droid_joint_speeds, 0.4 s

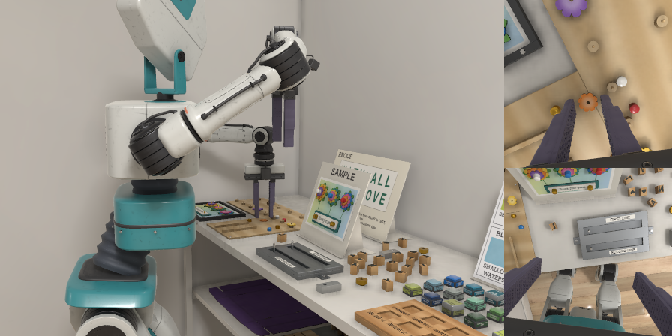R joints 122 6 -84 82 -59 103 -98, 371 31 304, 0 0 -100, 0 -100 0, 128. L joints 64 76 -68 114 83 -90 126, 387 374 23, 0 0 -100, 100 -2 0, 36. Torso joints 300. Base. Camera 59 -1370 448, 16 98 -15, 99 -16 0

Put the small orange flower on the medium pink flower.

[0.00, 0.00, 0.00, 0.00, 0.00, 0.00, 0.00, 0.00, -0.05, -0.01, -0.02, -0.01, -0.04, 0.06, 0.00, 0.72, 0.000, 0.000, 0.000, 0.000]
